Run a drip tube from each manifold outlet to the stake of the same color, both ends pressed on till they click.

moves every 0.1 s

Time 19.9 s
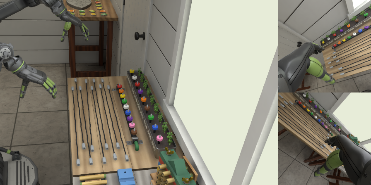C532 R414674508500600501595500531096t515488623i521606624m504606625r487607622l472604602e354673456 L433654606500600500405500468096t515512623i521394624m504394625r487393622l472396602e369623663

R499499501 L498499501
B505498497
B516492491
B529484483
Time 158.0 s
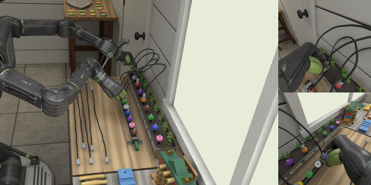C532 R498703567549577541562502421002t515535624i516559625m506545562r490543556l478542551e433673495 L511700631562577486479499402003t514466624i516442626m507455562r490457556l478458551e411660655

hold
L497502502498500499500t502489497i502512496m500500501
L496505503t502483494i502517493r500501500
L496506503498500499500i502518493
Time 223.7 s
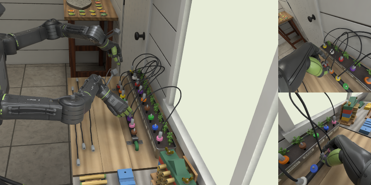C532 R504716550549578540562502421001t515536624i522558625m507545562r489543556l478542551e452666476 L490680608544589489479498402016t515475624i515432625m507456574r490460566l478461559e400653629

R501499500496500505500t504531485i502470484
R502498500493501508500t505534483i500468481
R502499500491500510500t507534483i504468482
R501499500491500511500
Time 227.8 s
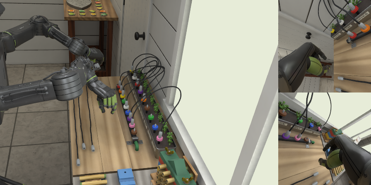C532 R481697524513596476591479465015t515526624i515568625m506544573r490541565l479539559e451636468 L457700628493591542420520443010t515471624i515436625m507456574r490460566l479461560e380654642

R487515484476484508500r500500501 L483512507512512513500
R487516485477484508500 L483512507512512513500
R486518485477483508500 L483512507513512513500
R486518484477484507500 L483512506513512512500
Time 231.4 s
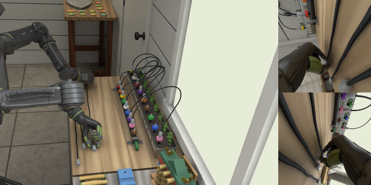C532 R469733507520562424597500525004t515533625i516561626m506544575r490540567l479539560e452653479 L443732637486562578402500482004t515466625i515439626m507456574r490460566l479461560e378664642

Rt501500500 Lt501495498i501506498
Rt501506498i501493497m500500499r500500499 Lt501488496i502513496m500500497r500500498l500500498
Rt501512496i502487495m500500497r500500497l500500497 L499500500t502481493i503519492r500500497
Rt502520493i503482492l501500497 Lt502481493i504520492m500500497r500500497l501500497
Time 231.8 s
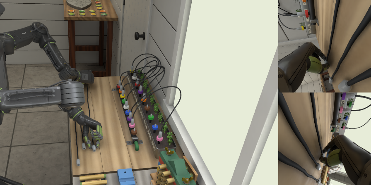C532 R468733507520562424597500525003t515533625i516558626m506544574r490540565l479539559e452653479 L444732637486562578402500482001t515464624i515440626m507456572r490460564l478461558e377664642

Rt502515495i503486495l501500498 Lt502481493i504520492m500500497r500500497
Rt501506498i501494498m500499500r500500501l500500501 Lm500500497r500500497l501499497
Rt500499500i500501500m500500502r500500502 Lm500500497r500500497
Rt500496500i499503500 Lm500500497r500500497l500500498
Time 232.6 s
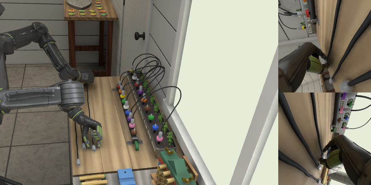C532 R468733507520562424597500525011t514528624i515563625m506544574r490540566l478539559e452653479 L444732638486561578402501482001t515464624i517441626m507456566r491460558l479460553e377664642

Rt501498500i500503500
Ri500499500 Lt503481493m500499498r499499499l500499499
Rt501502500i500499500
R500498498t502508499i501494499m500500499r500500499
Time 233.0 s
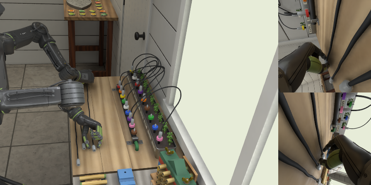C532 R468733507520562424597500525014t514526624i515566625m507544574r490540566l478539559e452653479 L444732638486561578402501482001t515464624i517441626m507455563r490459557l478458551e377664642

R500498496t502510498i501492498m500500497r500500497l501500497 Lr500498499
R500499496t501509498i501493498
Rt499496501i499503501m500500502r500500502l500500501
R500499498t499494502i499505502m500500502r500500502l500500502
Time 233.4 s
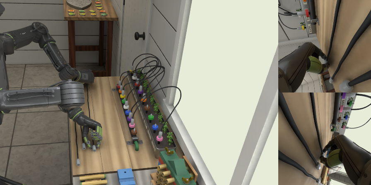C532 R469733506520562424597500525004t516534623i516561624m507544572r490540564l479539557e452653478 L444732638486561578402501482001t516464624i517441626m507455563r490457556l478458551e377664642

Rt499493502i499506502r500500502
Rt500497500i500502500m500500501r500500501l500500501
Rt501500500
Ri500499500
R500499499t500501500
hold
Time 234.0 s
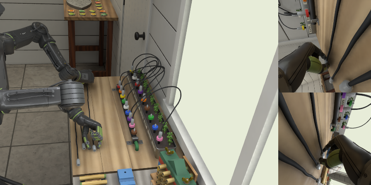C532 R469733506520562424597500525012t515528625i515565626m507544574r490540566l478539559e452652478 L444732638486561578402501482001t516464624i517441626m507455563r490457556l478458551e377664642

hold
Rt500503500i500495500
R500500499t500505500i500493500
Rt500505500i501492500
Rt500505500i501492500
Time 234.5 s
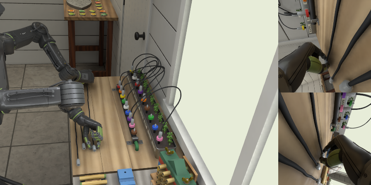C532 R469733506520562424597500525005t515532625i515560626m507544574r490540566l478539559e452653478 L444732638486561578402501482001t516464624i517441626m507455563r490457556l478458551e377664642

Rt501502499i501494499 Lt504481493
Rt501508497i502490496m500500499r500500499l501500499
Rt502514495i503485493m500500497r500500497l501500497
Rt501512496i502489495
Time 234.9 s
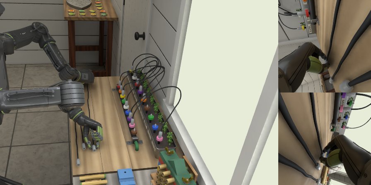C532 R469733506520562424597500525003t515533624i516557626m507544574r490540566l479539559e452653478 L444732638486561578402501482001t517464624i517441626m507455563r490457556l478458551e377664642

Rt501513496i502487495m500500497r500500497l501500497
Rt501513496i502486495m500500497r500500497l501500498
Rt501508498i502491497m500500497r500500497l501500498
Rm500500497r500500497l500500498
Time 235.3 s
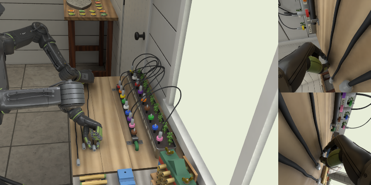C532 R469733506520562424597500525002t515533624i516557626m507544569r490540561l480539555e452653478 L444732638486561578402501482001t517464624i517441626m507455563r490457556l478458551e377664642

Rm500500497r500500497l500500498
Rt501510497i502489496m500500497l500500498
Rt501512497i502487496m500500497r500501498l500501498
Rt501514496i502485495m500500497 L499501498
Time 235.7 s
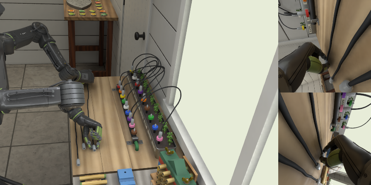C532 R469733506520561424597500525002t515533624i516557626m507544565r491540558l479540552e452652478 L444732638486561578402501482001t517464624i518441626m507455563r490457556l478458551e377664642

R499492500502501500500t502517495i503483494 L499491496498499499500
R499480502504502499500t502517494i503483493m500501498r499501499l500501499e500485495 L500476494495497496500
R502467500510505496500t501511497i501488496e500476488 L508462485490493490500t501484495i500516494
R506459498517509494500t501508498i500491497l500501499 L517455473485489484500t501490497i499511496
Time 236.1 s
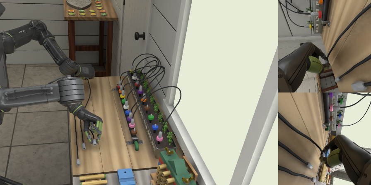C532 R470723506519569430598494520003t515533624i516557626m507545563r490541557l478541551e452647475 L446721633487571569404508474002t517464625i516441626m507455562r490457556l478458551e376661643

R511461494521512493500r500501499 L524457464482486481500t501491497i500509497
R515468491522512493500 L527463460480485480500i501509497e523492492
R516473491522512493500i501491497r500502499 L528467460480485480500t500490497e525492491
R515474492522512493500 L528468461480485480500e526495488
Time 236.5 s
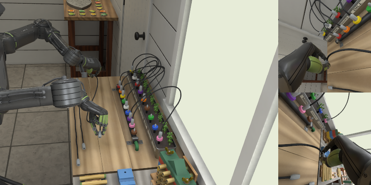C532 R475712504516585449598481500003t515533624i516557626m507545563r490542556l478541551e452639460 L456708617497589546414521453002t518465625i516441626m507455562r490457556l478458551e385657639

R514474491522512493500 L526469461480486480500e525497487
R514475491522512492500 L526469460480486479500e525500487
R514475490522512492500 L526469459480485479500e527501484
R515475490521512493500 L526470460479485479500t499490497e527501482
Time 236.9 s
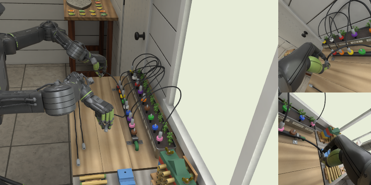C532 R483700501520596479592474472003t515533625i516557626m507545563r490543556l478541551e450636446 L469694596521597514438524426002t517465625i516441626m507455562r490457556l478458551e395657633

R515476490521512493500 L527471460479485479500t499488496i502512496e527501480
R514475491522512492500 L528472460480485480500t499486495i502514495e529502477
R513475491522512492500 L535481462483487482500t500484495i503515495e531504472
R513476491522512493500 L544494467486490485500t500482494i503517494
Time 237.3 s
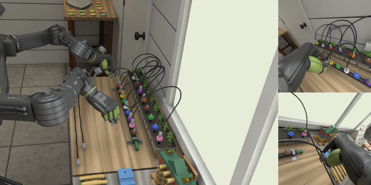C532 R490690499530595506582478447003t515533625i516557626m507545563r490543556l478541551e446636434 L484684578545589494460514409002t517464625i516441626m507455562r490457556l478458551e408657622

R514479491522512493500 L551506472489492488500t501481493i504519493
R516481490522512492500 L554512476491494490500i503520492
R517489488521512492500 L554516478492495491500e525511461
R519497486521512493500 L553517479493495492500e522509459
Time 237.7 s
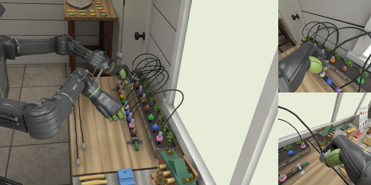C532 R498683495544585529569490428003t515533625i516557626m507545563r490543556l478541551e443639425 L508689566557581486471505405001t516464624i516441626m507455562r490457556l478458551e419663606

R520510488518510494500 L548519480495496494500e520509456
R520523493512507496500 L542524482497498496500
R517524498506503497500 L531522487499499497500
R511520502 L520517493
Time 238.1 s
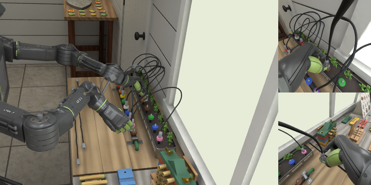C532 R507691492551577538562499421003t515533625i516557626m507545563r490543556l478541551e442647421 L525699558562577485474501403001t516464624i516441626m507455562r490457556l478458551e426666587

R504510502e503504505 L510509497
R499503502e502500504 Lt500482494i503519493
Re501498503 Lt499488496i502514495
Lt499492497i502510497
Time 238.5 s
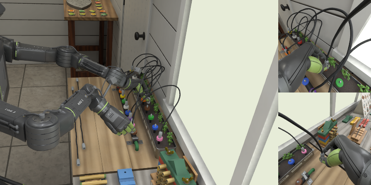C532 R507693493551577538562498421003t515533625i516557626m507545563r490543556l478541551e443647422 L527700557562577485474502403002t516464625i516441626m507455562r490457556l478458551e427667583

hold
Lt500491497
hold
hold
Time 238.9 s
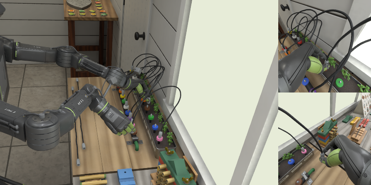C532 R508694493551577538562498421003t515533625i516557626m507545563r490543556l478541551e443647422 L527700557562577485474502403002t515465624i516441626m507455562r490457556l478458551e427667583

R498498502 L498499502
hold
hold
R498498501500501500500
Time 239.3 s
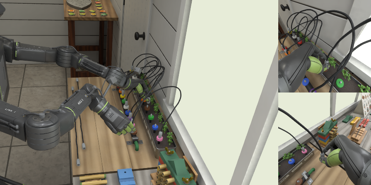C532 R507693493551577538562498421003t515533625i516557626m507545563r490543556l478541551e443647422 L527700558562577485474502403002t515465624i516441626m507455562r490457556l478458551e426667584

hold
R499499501500500500500
hold
hold
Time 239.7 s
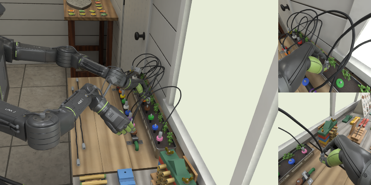C532 R507693493551577538562498421003t515533625i516557626m507545563r490543556l478541551e443647422 L527700558562577485474502403002t515465624i516441626m507455562r490457556l478458551e426668584

hold
hold
hold
L498501502498500501500
L497504503497500502500t501486496i502514495m500500501r500500501
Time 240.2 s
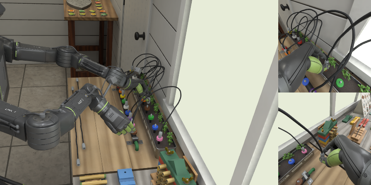C532 R507693493551577538562498421003t515533625i516557626m507545563r490543556l478541551e443647422 L527701558561577484474501403002t515465624i516441626m507455562r490457556l478458551e426668584

L497506503497500501500t501482494i502518493
L498505502498500501500
L499504501r500500499
L499504500
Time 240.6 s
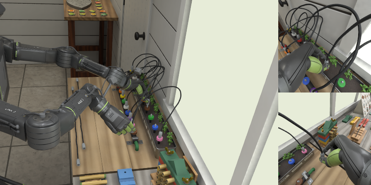C532 R507693493551577538562498421003t515533625i516557626m507545563r490543556l478541551e443647422 L527703558560578482474497403001t515464624i516441626m507455563r490457557l478458551e426669584

Rt502510497i501492497 L498504500
L498503501
hold
Lt502479492i504521492m500500499
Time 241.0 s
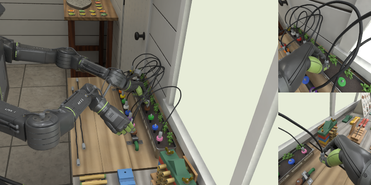C532 R507693493551577538562498421003t516534624i516558626m507545563r490543556l478541551e443647422 L526705558560578482474498403001t515464624i516441626m507455563r490457556l478458551e426670584

Lt502475490i504525489
Lt503472488i506528487
Lt503469485i504531484
Lt503465483i504533482
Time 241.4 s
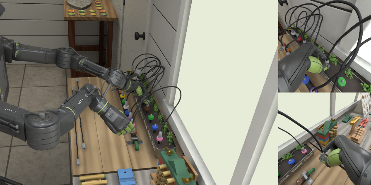C532 R507693493551577538562498421003t516534624i516558626m507545563r490543556l478541551e443647422 L526705558560578482474498403001t516464624i516442626m507455562r490457556l478458551e426670584

Lt504464482i507534481
L499500501500500501500
Rt500508497i501491497 L499500501501500507500i507535481
L500500500503500512500e505485478
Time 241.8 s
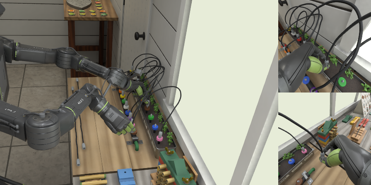C532 R507693493551577538562498421003t516534624i516558626m507545563r490543556l478541551e443647422 L526705558557580482474497403000t516464624i516442626m507455562r490457556l478458551e427669582

L500500500504500513500
L499501501503500512500
L498504501
R498498501 L497508500501500503500
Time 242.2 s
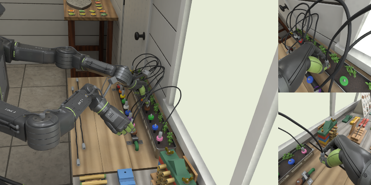C532 R507694493551577538562498421003t515533624i516558626m507545563r490543556l478541551e443647422 L527705558545588486474498403000t517464624i516442626m507455562r490457556l478458551e428664573

L496511500
L495512500
L496512500
hold
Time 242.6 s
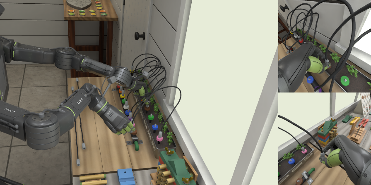C532 R507693493551577538562498421003t515533624i516558626m507545563r490543556l478541551e443647422 L526706558545588487474499403000t520463624i516442626m507455562r490457556l478458551e428665573

hold
hold
hold
L497513499
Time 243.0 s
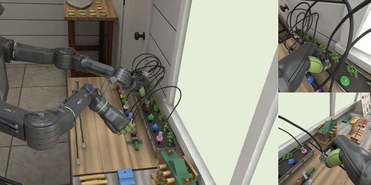C532 R507693493551577538562498421003t515533624i516558626m507545563r490543556l478541551e443647422 L526706558545588487474499403000t520463624i516442626m507455562r490457556l478458551e428665573

L496516498
L496518498
L496519498
hold
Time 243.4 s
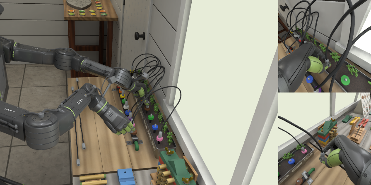C532 R507693493551577538562498421003t515533624i516558626m507545563r490543556l478541551e443647422 L526707558545588488474500403000t522463624i516442626m507455562r490457556l478458551e428666573

hold
hold
hold
R501501507 L498506499t498475489i505526488e500498497
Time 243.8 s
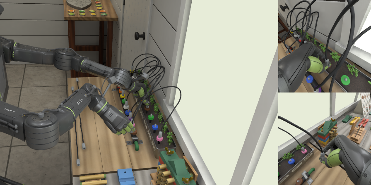C532 R507693493551577538562498421003t515533624i516558626m507545563r490543556l478541551e443647422 L526708558545588488474500403000t522462624i516442626m507455562r490457556l478458551e428666573

R501503514 L498499499t499492498i501508498e500495498
R501505520 L498498499t500501500i500499500e499497499
R500505524 L496497499t500503500i500497500e500499501
R499505526 L489491501499500500500t500505499i500495499m500500501r500500501e499497514
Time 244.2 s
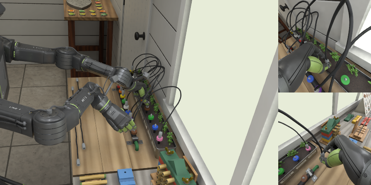C532 R508696501551577538562499421003t515533624i516558626m507545563r490543556l478541551e447648429 L526707558543589487474498403003t522465624i516438626m507455562r490457556l478458551e428664573

R499506526501500500500 L481482504t497511500i500491499m500500502r500501502l500500503
R499506526 L472473510t495509500m500501507r500502506l500501504
R500506526 L466469516t495505500i499497500m500502508r500501504l501502506
R501507526 L465468522t496501500m500501508r500503504
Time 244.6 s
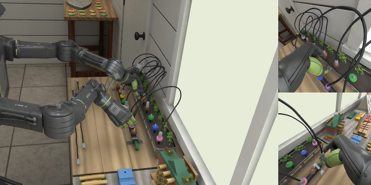C532 R509699512550577539562500421003t515533624i516558626m507545563r490543556l478541551e451650439 L515697562544589487474498403016t517474624i515430625m507456568r490459561l478460555e426661589

R501508525 L467470526m499500505r500502503l500500502
R501511523501500501500e505506525 L468471529i500501500r500501503l500500502e484488538
R500514520e504506523 L468472529m500500502r500500502e481488535
R500516516500500500500 L470474527m500500501r500500502e481488531
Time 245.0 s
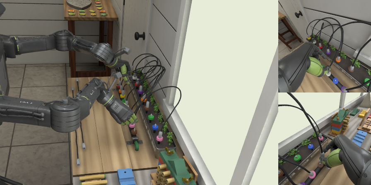C532 R510704522550577540561501421003t515533624i516558626m507545563r490543556l478541551e453653449 L502686574544589487474498403015t516474624i515431625m506457573r490461564l478460558e419656607

R499516512 L474477523r500499502
R499513508t499508498 L480481518l500501501
R500508505 L487486511
R500504502 L493493505
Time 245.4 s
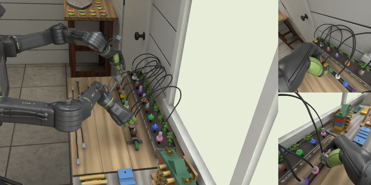C532 R510710526550577539561501421003t515533624i516557626m507545563r490543556l478541551e454657454 L494678582544589486474498403015t515474624i515432625m506457574r490460566l478461559e412653616

hold
hold
hold
hold
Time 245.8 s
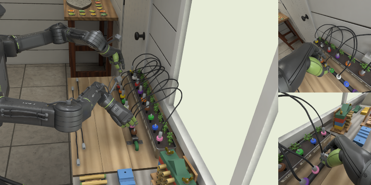C532 R510711526550577539562501421003t514533624i516557626m507545563r490543556l478541551e454657454 L493677583543589487474498403015t515474624i515432625m506457574r490460566l478461560e412653616

hold
R499499499 L499499499
R499499498
hold
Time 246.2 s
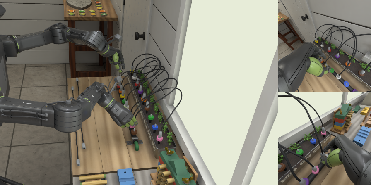C532 R510711526550577539561501421003t514533624i516557626m507545563r490543556l478541551e454657454 L493677583543589487474498403015t515474624i515432625m506457574r490460566l478461560e412653616

L499499499
R499499500
hold
Rt501510498i502490497
R499503499t502515496i503485495l500500501
